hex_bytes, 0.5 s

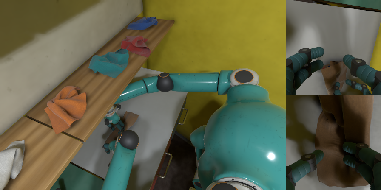R -208 805 529, 6 100 -4, 91 -7 -42, 29, tips 0 -24 145, 12 23 146, -12 23 146. L -192 738 353, -44 87 20, -80 -48 36, 30, tips 0 24 145, 12 -22 146, -12 -23 146. Base. Camera 1659, -5 71 70, 100 7 0

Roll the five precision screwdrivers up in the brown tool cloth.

8007F8870800800800C2B800800800800808812800800800800800800800800800C2F800800800800800800800800800800800800
